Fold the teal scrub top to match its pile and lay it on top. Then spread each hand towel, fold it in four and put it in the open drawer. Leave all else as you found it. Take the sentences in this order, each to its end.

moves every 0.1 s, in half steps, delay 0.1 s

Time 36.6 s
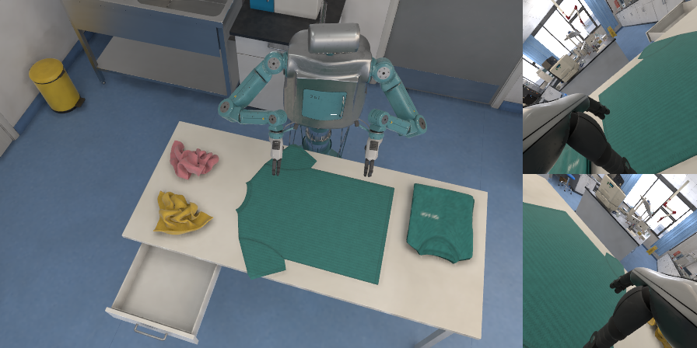C559 R506922522500600500488500401096t515488623i521606624m504606625e450900582 L605913515500600500512500599096t515512623i521394624m504394625e663907561

hold
B498503499
B492510495
B483520490
B475530485
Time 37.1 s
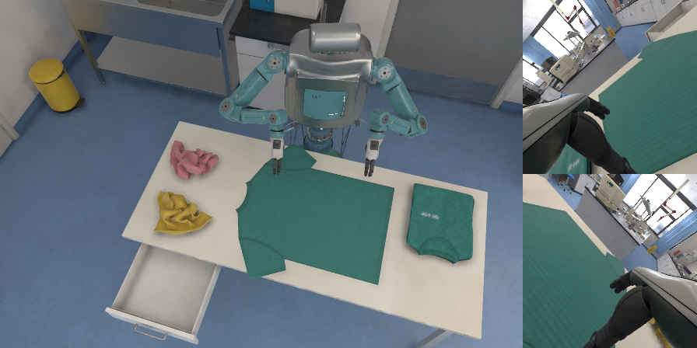C559 R507922524500600500487500401096t515488623i521606624m504606625e452900584 L606913516500600500513500599096t515512623i521394624m504394625e664907562

B469538482
B465543479
B462547477
B461549476
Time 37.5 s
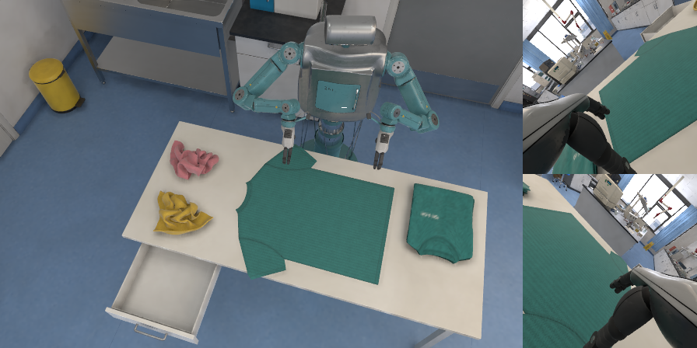C559 R523922542500600500481500402096t515488623i521606624m504606625e472900606 L621913527500600500519500598096t515512623i521394624m504394625e683907569

B462548476
B464545478
B468540480
B473533484
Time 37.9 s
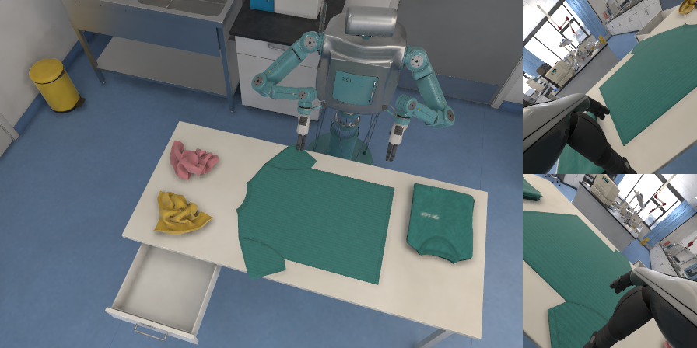C559 R538922557500600500475500403096t515488623i521606624m504606625e489900622 L635913536500600500525500597096t515512623i521394624m504394625e697907573

B480524488
B488514493
hold
hold
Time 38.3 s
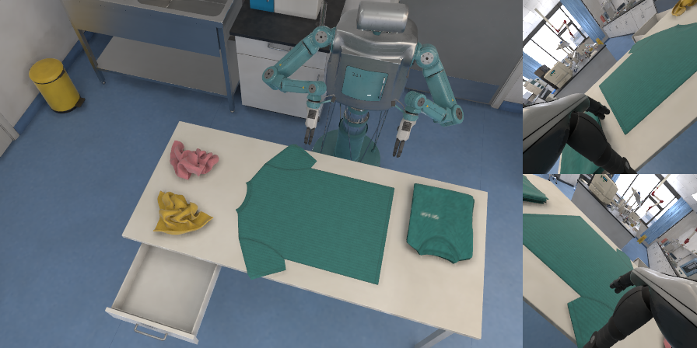C559 R546921564500600500472500404096t515488623i521606624m504606625e501900632 L643913540500600500528500596096t515512623i521394624m504394625e707907576

hold
hold
hold
hold
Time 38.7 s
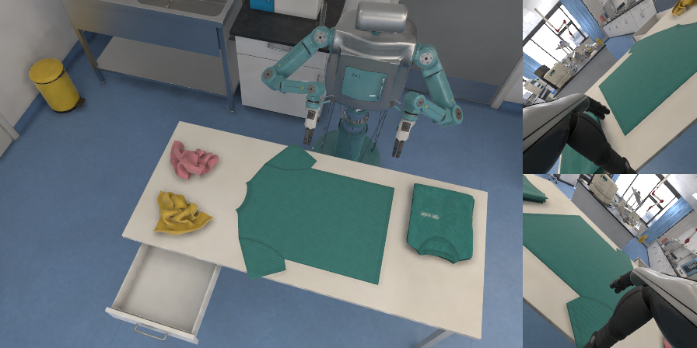C559 R546922564500600500472500404096t515488623i521606624m504606625e501900632 L642913540500600500528500596096t515512623i521394624m504394625e707907576

hold
R489520507492500502500t500503501i500497501m500497500 L499514488t500497501i500503501m500503500e513492501
R481538515482498504500t500508501i500492501m500491500 L498526474t500492501i500508501m500509500e523484501
R476546520479498507500t500512501i500489501m500488500 L499532469t500488501i500511501m500512500e519490502
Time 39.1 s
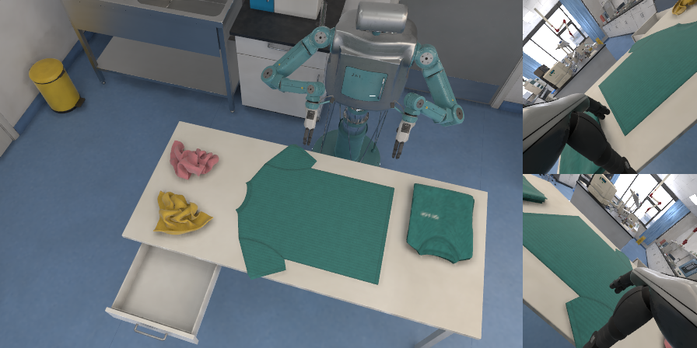C559 R544926565499600494472494404096t515491624i521602625m504603625e499901639 L642916537500600500528500596096t515509624i521398625m504397625e709905576

R478544521479498507500t500512500i500488500m500488500 L497532470t500488500i500512500m500512500e510500506
R480544521481498504500t500511500i500489500m500488500 L499534469t500489500i500511500m500512500
R480540521481498504500t500512500i500489500m500488500 L499530469t500488500i500511500m500512500
R483540522479498505500t500514500i500489500m500488500 L498530474t500486500i500511500m500512500
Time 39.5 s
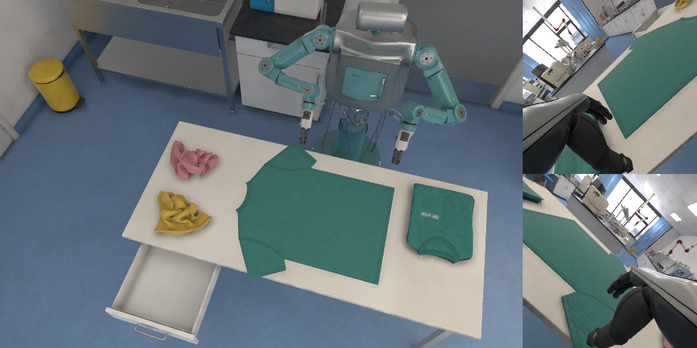C559 R539934569495598480474479406065t515506624i521587626m504587625e496900653 L642922531500600500528500596066t515494624i521413626m504413625e710906577

R485538522479498505500t500512500i500489500m500488500 L498532474t500488500i500511500m500512500
R485538522481498506500t500503500i500498500m500499500 L498532474t500497500i500502500m500501500
R485536524481498506500t501513498i500491499m500496499 L498530476t501487498i500509499m500504499
R487534525477500505500t500502500i500496500m500497500 L497530478t500498500i500504500m500503500e490514509
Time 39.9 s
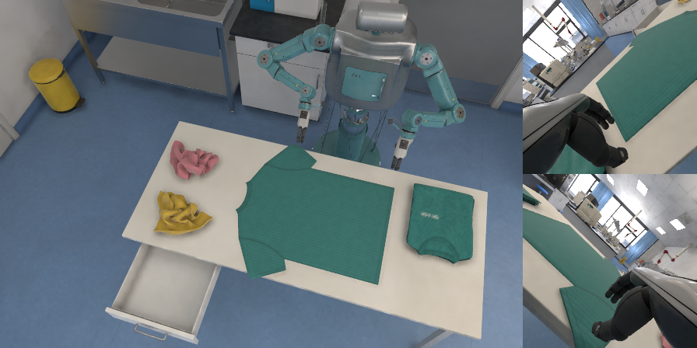C559 R536941572491594467476466409048t515516624i521579626m504579625e495899662 L641928526500600500528500596048t515484624i521421626m504421625e710907578

R490532527475500506500i500498500m500499500 L497530478i500502500m500501500e488516509
R490532529475498506500t500510498i500492498m500494499 L497530478t500490498i500508498m500505499
R491532531475498508500t500499500i500501500m500498500 L499530478t499501500i500499500m500502500
R491530531475500508500i500501500 L497530480i500499500
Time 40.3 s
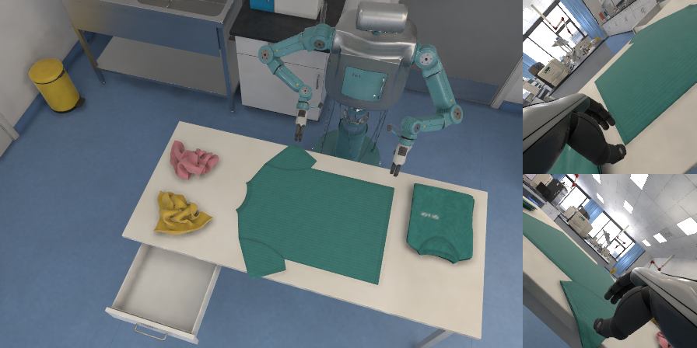C559 R534948577488586451479450416033t515524623i521570624m504574625e496898673 L641934521500600500528500596033t516476623i521430624m504426625e708909579

R492528528475500506500i500504501 L498528482i500496501
R494526526473498506500 L498528484
R497526521475498506500e516516515 L498528484
R497524515479498505500 L498528484
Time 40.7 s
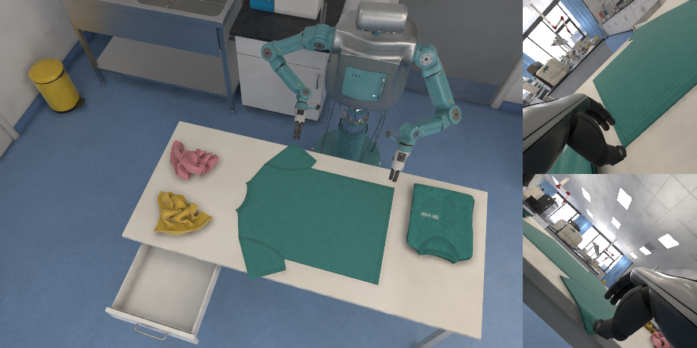C559 R532954583484574434483432428040t515519624i521574625m504574625e501901681 L640941517500600500528500596040t515481624i521426625m504426625e706911580

R496520511481498504500 L498528484
R496520511482500504500 L499528486
R498520509482500504500 L499528488
R497518507484498504500 L499528488
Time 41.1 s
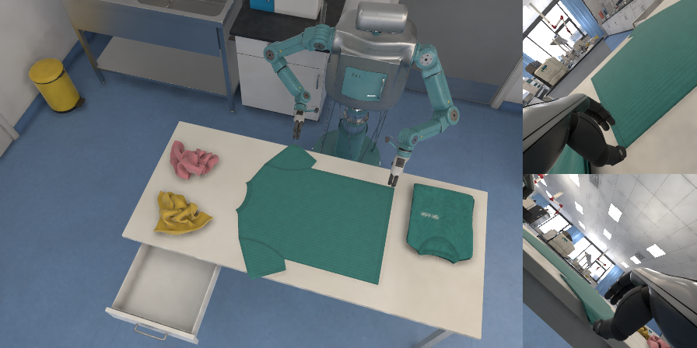C559 R532957585483565426485424437040t515519624i521574625m504574625e503903681 L640947514500600500528500596040t515481624i521426625m504426625e705912580

R497518507484498504500 L497528488
R497516507482498504500 L497528488
R499516506482498504500 L498528490
R499516504484498504500 L500526490
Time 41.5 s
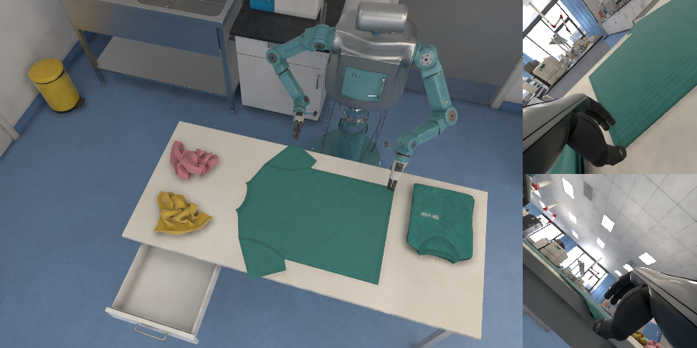C559 R531960586483555418488416447040t515519624i521574625m504574625e507908681 L640952512500600500528500596040t515481624i521426625m504426625e704913580

R500512502486498503500 L500524492
R500506500490500502500 L499516496
R500504500496500501500
hold
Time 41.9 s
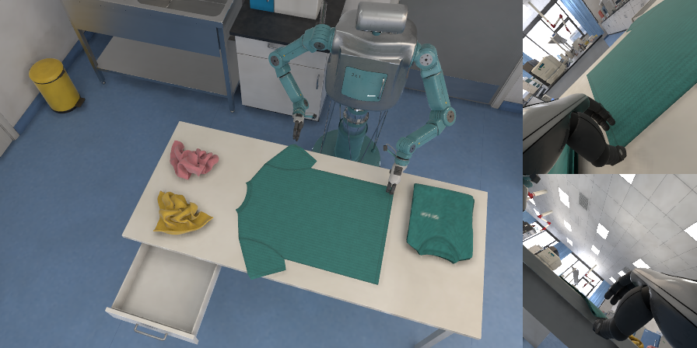C559 R531962586482547413490412454040t515519624i521574625m504574625e510911680 L639957510500600500528500596040t515481624i521426625m504426625e702914581

hold
hold
R500508492 L500504498498500500500
R500518482 L498508499496500501500
R499518478 L498510499496500501500
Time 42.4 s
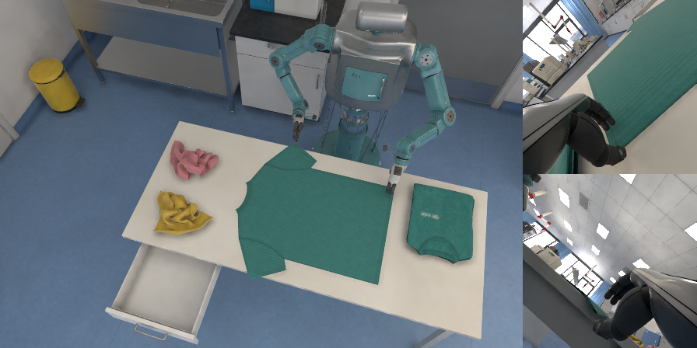C559 R531964585483547413491412454040t515519624i521574625m504574625e510912679 L639957510500600499528501596040t515481624i521426625m504426625e702915581

R497512478 L498510499496500501500
R497506480 L498510500494500501500
R497500478 L499508502
R496498481 L500506500
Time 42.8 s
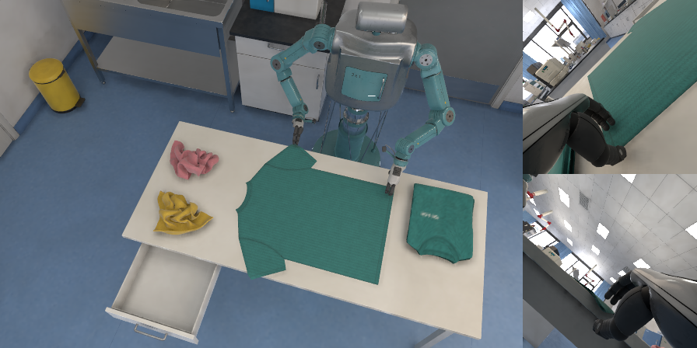C559 R531966580483547413491412454040t515519624i521574625m504574625e512915675 L639959510499600495528505596040t515481624i521426625m504426625e702916583

R494496481 L500506500
R494496483 L500506500
R497494486 L500506500
R498492490 L500504500498500500500
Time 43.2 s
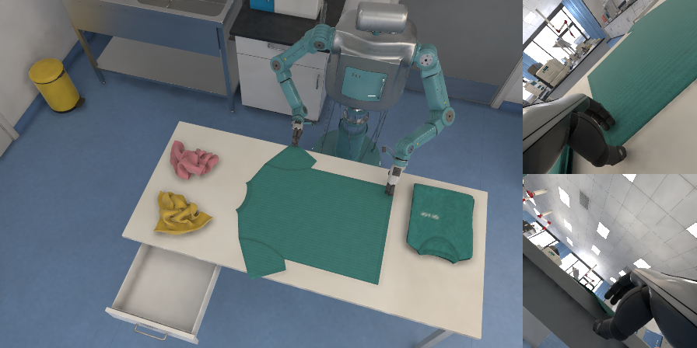C559 R530965577483547413491412454040t515519624i521574625m504574625e512915674 L639960510499600495528505596040t515481624i521426625m504426625e702916583

R498490492 L500504500
R499488494 Lt501500500
R499484496 L502504500
hold
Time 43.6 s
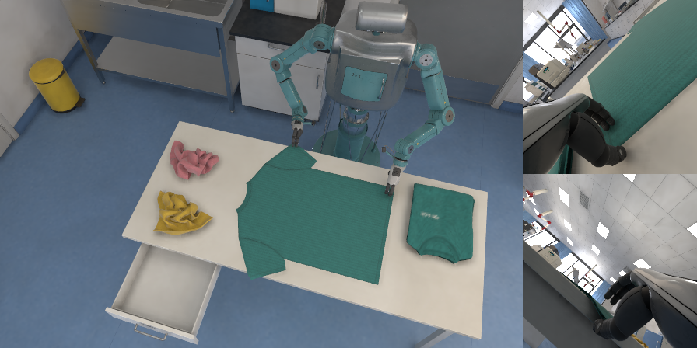C559 R529962575482547413491412454040t515519624i521574625m504574625e511914674 L639961510499600495528505596040t515481624i521426625m504426625e702916583

hold
R500500500
hold
Lt501499501
Rt500505500i500495500m500495500 Lt500495500i500505500m500505500
hold
Ri500495500m500495500 L500506500t500494500i500505500m500505500
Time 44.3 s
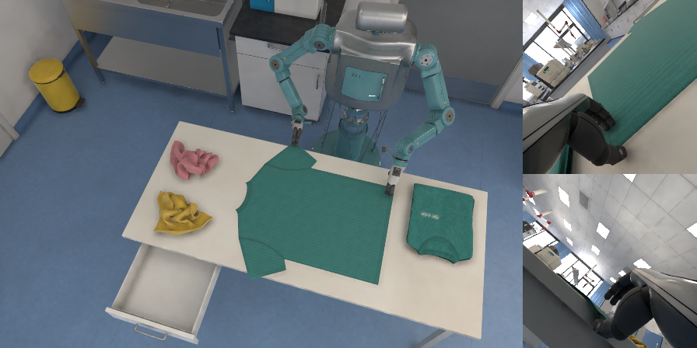C559 R529962575483547413491412454033t515522624i521571625m504570625e510914674 L639961510499600495528505596035t515479624i521429625m504429625e702916583

Rt500504500i500495500m500495500 L500506500500500500500i500505500m500505500
Ri500495500m500495500 Lt500495500i500505500m500505500
Rt500503500i500495500m500495500 Lt501494500i500505500m500505500
Rt500504500i500495500m500495500 Lt501493500i500505500m500505500
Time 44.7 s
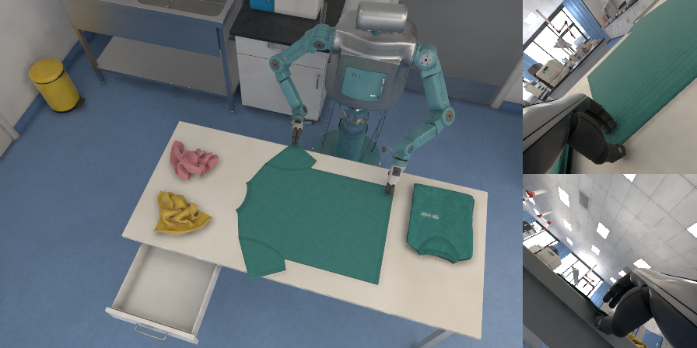C559 R529962575483547413491412454024t515526624i521565625m504565625e510914674 L639961510499600495528505596028t514478625i521435625m504435625e702916583

Rt500504500i500495500m500495500 Lt501493499i500505500m500505500
Rt500504500i500495500m500495500 Lt501492499i500505500m500505500
Rt500504500i500495500m500495500 Lt500492499i500506500m500505500
Rt499504500i500495500m500495500 Li500506500m500505500
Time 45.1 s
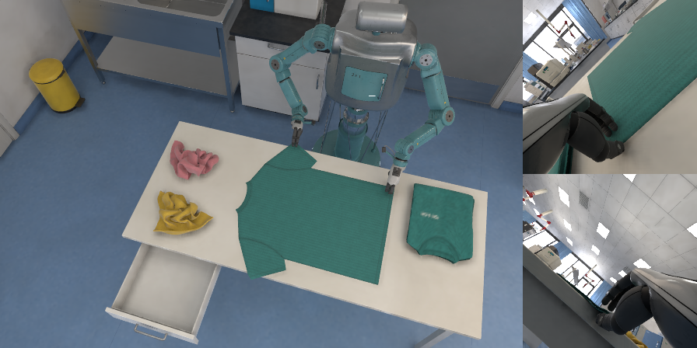C559 R529962575483547413491412454013t516531624i521559626m504558625e510914674 L639961510499600495528505596015t515471624i521440626m504441625e702916583

Rt499504500i500494500m500495500 Lt500495500i500506500m500505500
Rt500504500i500494500m500495500 Lt500496500i500507499m500505500
Rt500505500i500494500m500495500 Lt500496500i500508499m500505500
Rt500505500i500494499m500495500 Lt500495500i500508499m500506500
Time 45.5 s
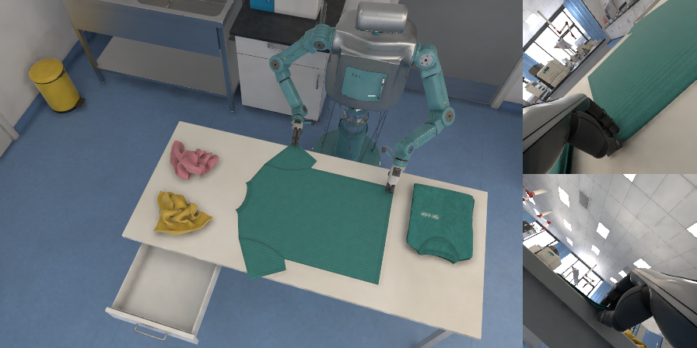C559 R529962575483547413491412454003t515535624i521553626m504553625e510914674 L639961510498600494528506596005t515466624i521446626m504446626e702916583

Rt500505500i500494499m500495500 Lt500495500i500507498m500506500
Rt500505500m500495500 Lt500494499m500506499
Rt500507500 L502506501t500493499m500501499
Rt501515495i498490496m500495497 Lt500496499i499500500m500502499
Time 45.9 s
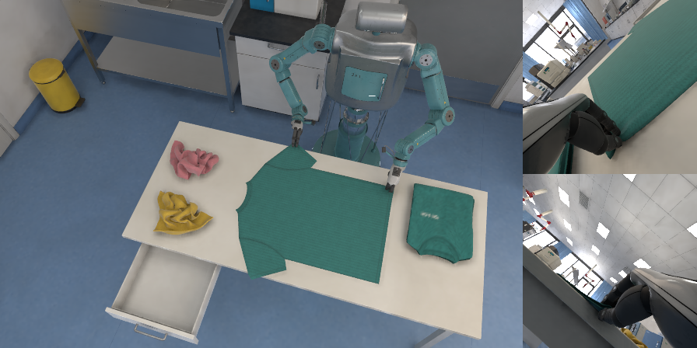C559 R529962575483547413491412454000t515537626i522550626m504549627e510914674 L639960510498600494528506596000t515464625i522451625m504451626e702916583

Rt503528488i497481492m501490494 Lt502484495i498508497m500506497
Rt505538480i496474486m502486491 Lt503472488i498517492m501510495
Rt506537481 Lt505465482i498523488m501513493
Li498522488
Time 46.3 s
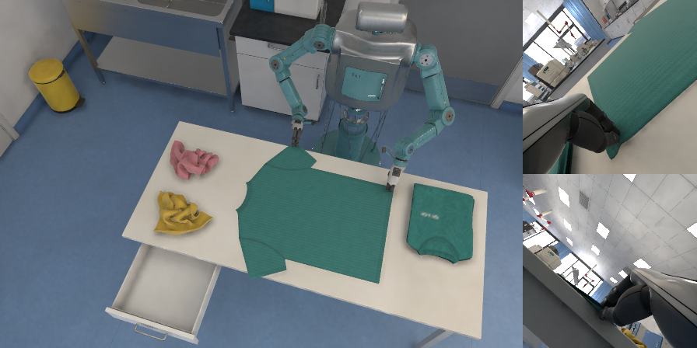C559 R529962575482547413491412454000t514539625i522548625m504548626e510914674 L639961510498600495528506596000t514457623i520451625m505455624e702916583

Lt505470484
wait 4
R500498500 L500494502498500500500
R500496502 L501486504
R501494504 L501484506496500501500
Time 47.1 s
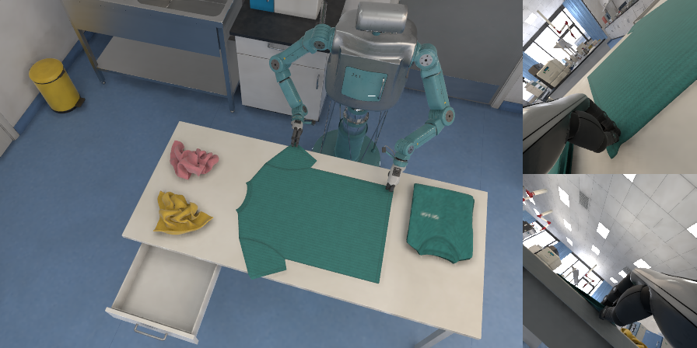C559 R529961575483547413491412454000t514539625i522548625m503547625e510914674 L639960510498600494528506596000t514456623i522452625m505455624e703916584

R501494506 L501486506494500501500
R502496508t505537481 L502490508494500501500
R503496512 L502492510
R505496513 L505494513497500503500i497520489m500506495
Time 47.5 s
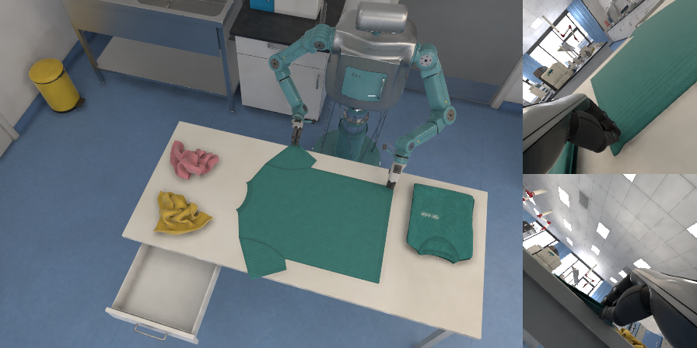C559 R529961577482547414490412454000t514539625i522548625m503547625e510913676 L639957512498600491528510595000t514456623i522452625m505455624e705916585

R506496515 L506496517495500503500
R506498519 L507496521494500501500
R504500519 L505498521496500501500t504476487i498519490m500505496
R503500514 L503498514t503483491i498514493m499503498
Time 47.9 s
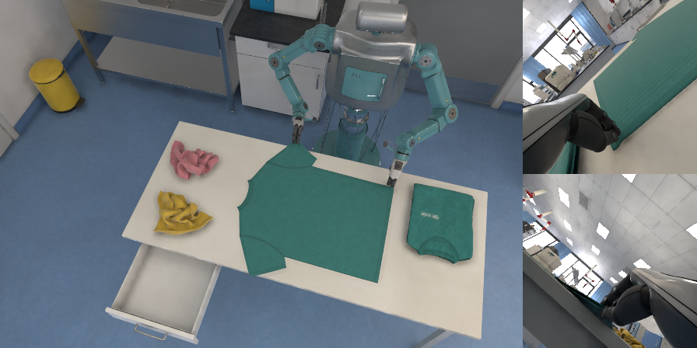C559 R531960580483547414491412454000t514539625i522548625m503547625e509912678 L640956515496599487528513595000t514455623i521451625m505454624e708917589

Lt502491495i500509496m499500499
Lt501499498i501504498m499498501
L500502500t500504500i501500500m499496502
hold
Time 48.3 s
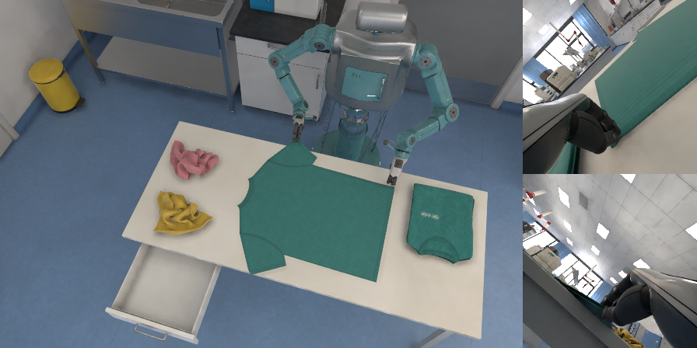C559 R531960581483547413491412454000t514539625i522548625m503547625e509912678 L641956516496599487528514595000t514457622i523450625m503452624e708917590

Lm500498501
L500500500500504500500t500501500
L498494499500514498500t500509502i501491502m500490502
L497490497501528498500t500526502i503474503m500476502
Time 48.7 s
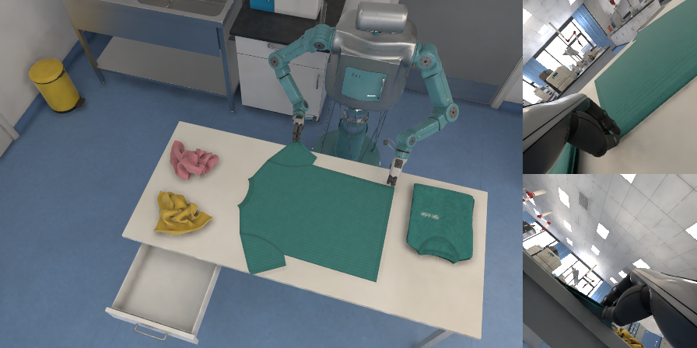C559 R531960581483547413491412454000t514539625i522548625m503547625e509912678 L641956516496599487530514594000t514460622i522449625m503449625e709916589

L495488497504534499500t500535501i501465501m500467501
L495490497504536499500t501528500i499474499m501476499
L493490497501536498500i497483497m501484498
L493490497501536498500m501491499
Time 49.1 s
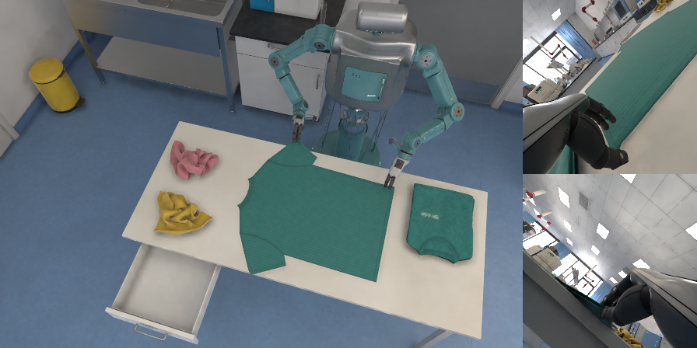C559 R531960581482547413491412454000t514539625i522548625m503547625e509912678 L639954516495599490552511584062t514493624i523415627m503417626e714910584

L493492497504536499500i499496499
L495494497504536499500
L495494497504536499500t500499501i500501500
L495496495503536497500
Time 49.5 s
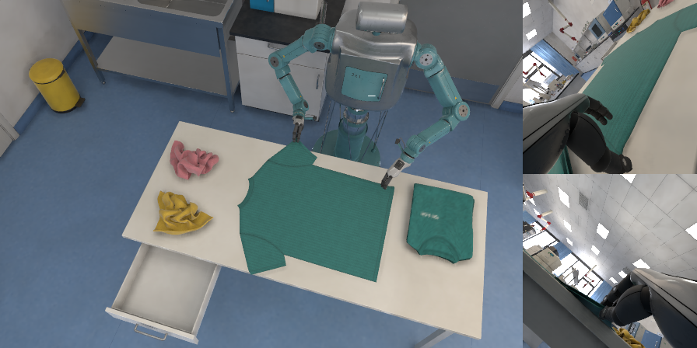C559 R531960581482547413491412454000t514539625i522548625m503547625e509912678 L638953515494600493573509568072t515497624i521410626m504410626e715904579

L493496496501536498500m500500499
L493498497502536500500
L493500497501534498500
L493502496501534498500
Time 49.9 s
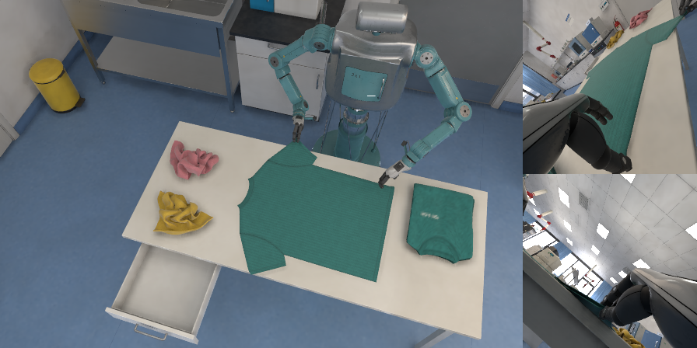C559 R531960581482547413491412454000t514539625i522548625m503547625e509912678 L637952515494600496586507550070t515495625i521411625m504410625e714901575

L491504496501536498500
L491504496501536496500
L491504496499536496500
L491506496499536496500
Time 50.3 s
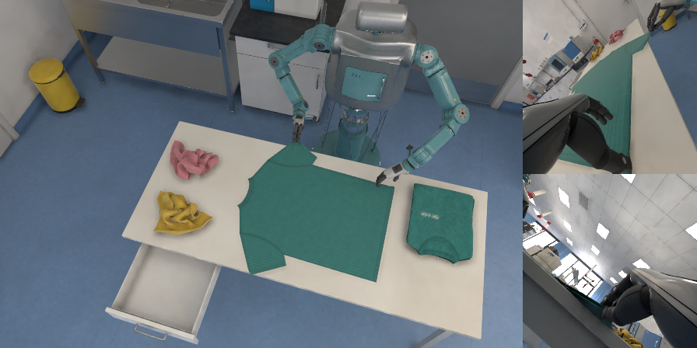C559 R531960581482547414491412454000t514539625i522548625m503547625e509912678 L635953514496600498597504523070t515495625i521411625m504410625e708900570

L491508498501536496500
L493508496501536496500
L493510496501536498500
L493510497501536498500
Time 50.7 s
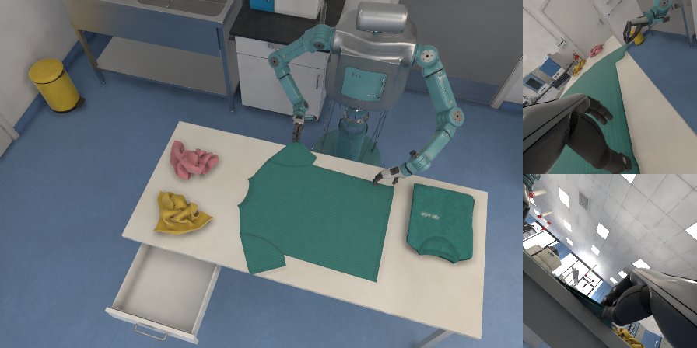C559 R531960581482547414491412454000t514539625i522548625m503547625e509912678 L634954513498600499600502500070t515495625i521411625m504410625e702900566

L496510499499536496500
Ri496476487 L498510499499532496500
L498512500500520498500
L498512500
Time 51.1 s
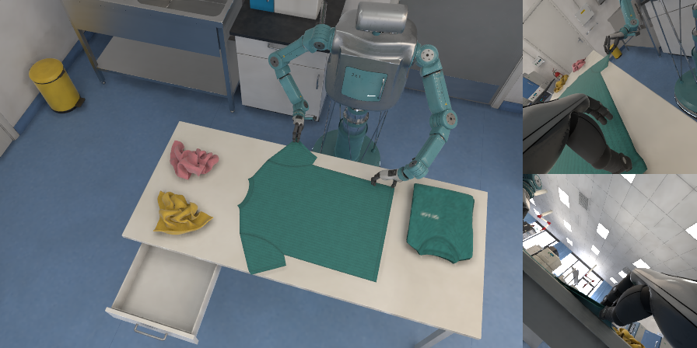C559 R531960581482547414491412454000t514539625i522548625m503547625e509912678 L633957513500600500596500473070t515495625i521411625m504410625e692898562

L500514500
L502514500
L500512500
L500508500
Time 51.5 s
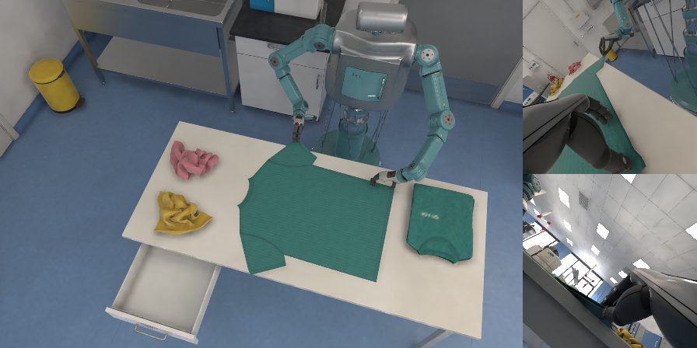C559 R531960581482547414491412454000t514539625i521548625m503547625e509912678 L633959513500600500596500472070t515495625i521411625m504410625e691899562

L500506500
L500504500t501502500
L500504500t501497500i500503500m500502500
Lt501493500i499506500m500503500
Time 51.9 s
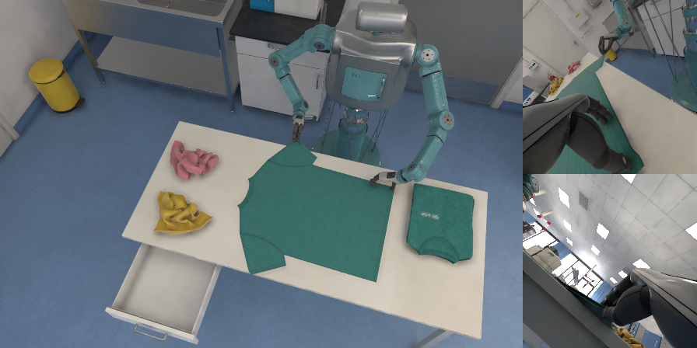C559 R531960581482547413491412454000t514539625i521548625m503547625e509912678 L633961513500600500596500472070t515496625i521411625m504410625e691899562

L500502500t501489500i499508500m500505500
hold
Lt500495500m500505500
Li500503500m500504500
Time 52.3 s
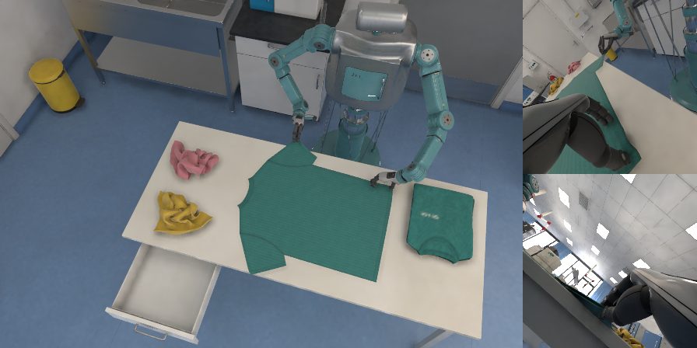C559 R531960581482547413491412454000t514539625i521548625m503547625e509912678 L633961513500600500596500472057t516488625i521418626m504414625e691899562

Lm500504500
Lt500499499
Lt500498499m500503500
Lt500487498i500509499m500507499
Lt501475495i500517497m500511498
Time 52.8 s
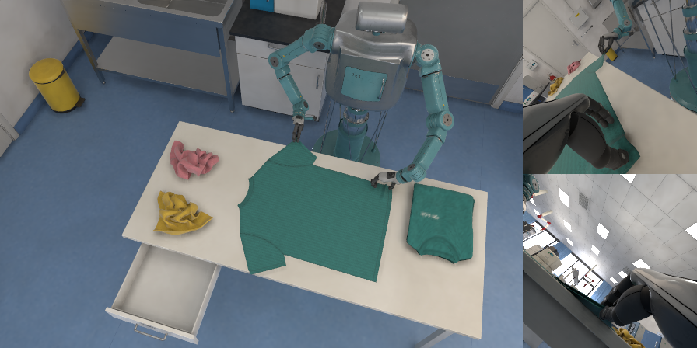C559 R531960581483547413491412454000t514539625i521548625m503547625e509912678 L633961513500600500596500472052t515486624i521421626m504419625e691899562

Lt503466491i500523494m500515497
Lt503472491i500520494m500514497
Lt502482493i500514496m500512498
Lt501488496i500511497m500509499
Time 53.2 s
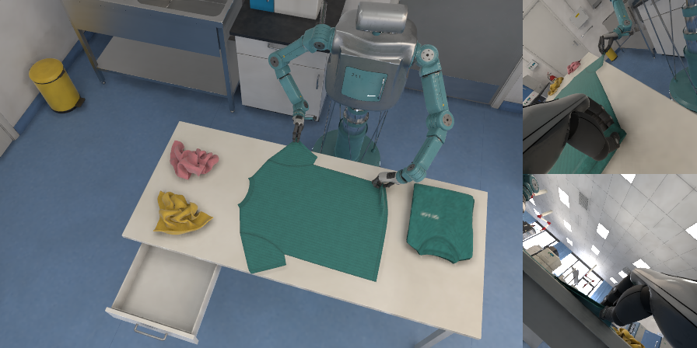C559 R531960581483547413491412454000t514539625i521548625m503547625e509912678 L633961513500600500596500472005t517457618i521441621m504433622e691900562

Lt501487495i499513497m500507500
Lt501485494i499515496m500507499
Lt501483493i499516495m500507499
Lt502481491i499518493m501508498
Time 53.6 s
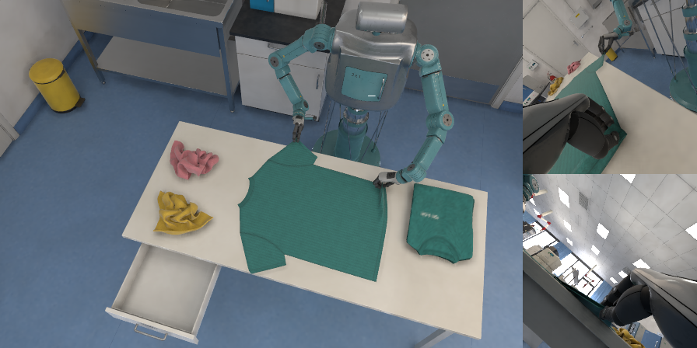C559 R531960581483547413491412454000t514539625i521548625m503547625e509912678 L633961513500600500596500472001t517458620i521442623m504442623e691900562

Lt502480491i499519493m501508498
Lt502479490i500520492m501508497
Lt503478490m500508497
Lt502477489i500521491
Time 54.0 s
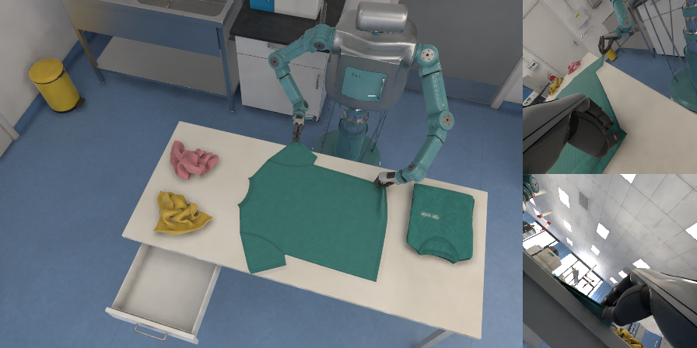C559 R531960581482547413491412454000t514539625i521548625m503547625e509912678 L632961513500600500596500472000t517458621i520442624m505444623e691899562

Lm500509496
Lt502477489
Li503522491
hold
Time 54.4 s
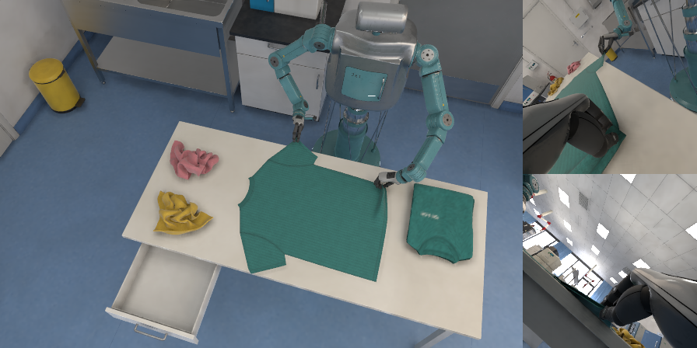C559 R531960581483547413491412454000t514539625i521548625m503547625e509912678 L633961513500600500596500472000t514457621i516442625m504444624e691899562

Lt504476488m501510496
Lt503476488i500523490
Lt503475488
L501498504i499523489e505492495
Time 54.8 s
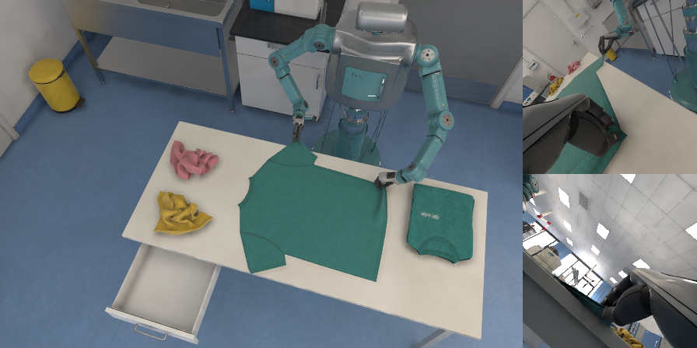C559 R531960581483547413491412454000t514539625i521548625m503547625e509912678 L633961513500600500596500472000t516458621i519443625m505445624e691899562

R500500502 L501494506m500510495e510492498
L502492510t503474487i500524489
R501500504 L503492512
R501500506 L503492514
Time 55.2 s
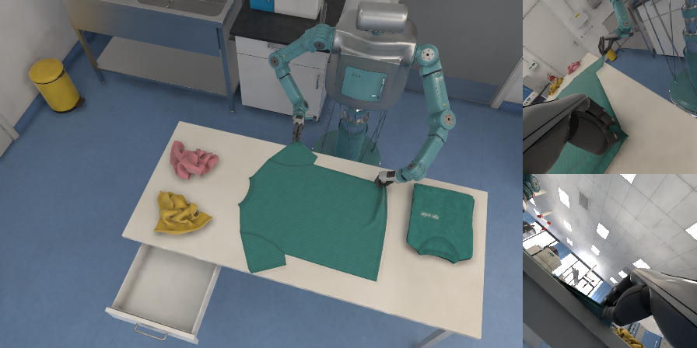C559 R531960582483547414491412454000t514539625i521548625m503547625e509912678 L633960514500600500596500472000t517457622i522443626m506445624e692898562

R502500508 L502494516
R505500511 L504498519m499511495
R506498517 L505500523498500500500
R508498525 L508500533
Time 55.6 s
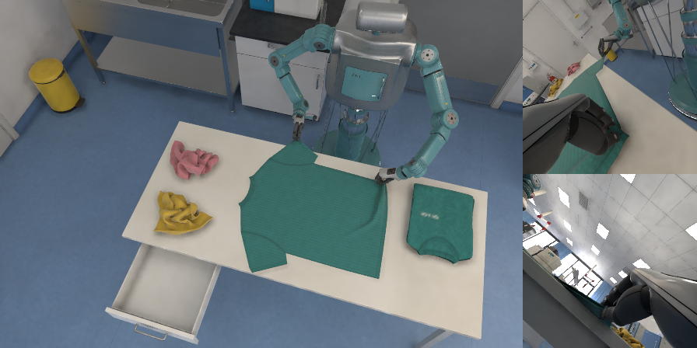C559 R532960584483547414490412454000t514539625i521548625m503547625e509911679 L633959518500600499596500472000t517458622i521443626m504446624e698899564

R510500533500498500500 L511498539498500500500t503473486
R511500540 L512500542498500500500i498525488
R512500544 L512500544498500500500
R513502546 L515500546497500503500
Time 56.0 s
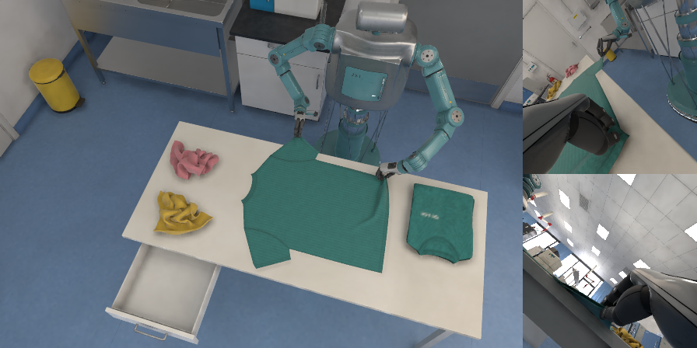C559 R533960590483547413491412454000t514539625i521548625m503547625e509909682 L635958525500600498596500472000t517458622i521443626m504446624e704900568

R515500546 L515500546
R512500544500498500500 L514500542498502500500
R511500540 L511500540498502500500
R510500537 L510500537
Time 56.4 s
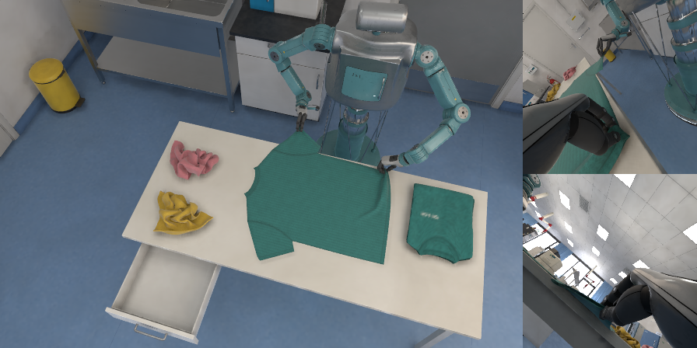C559 R536960599484547413491412454000t514539625i521548625m503547625e509907686 L638958534499600495596500471000t517458622i523443626m504447624e712900573

R510500535 L510500535
R510500533500498500500 L510500533498500500500
R509500531 L510500533
R509500531500498500500 L509500531
